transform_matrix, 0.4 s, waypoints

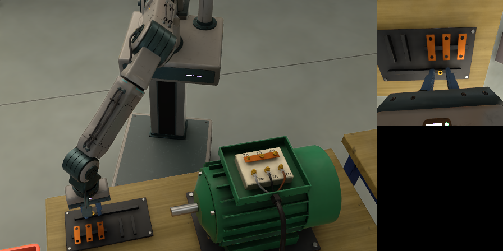R 685 -109 30, -1 -2 -100, 38 -93 1, 26. Camera 1323 197 1128, -67 -4 -74, -9 100 3
matrix: 0.927 0.376 -0.011 0.685 0.376 -0.927 -0.015 -0.109 -0.016 0.010 -1.000 0.030; gripper: 0.026

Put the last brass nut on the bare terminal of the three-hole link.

matrix: 0.930 0.368 -0.011 0.685 0.367 -0.930 -0.015 -0.109 -0.016 0.010 -1.000 0.030; gripper: 0.000
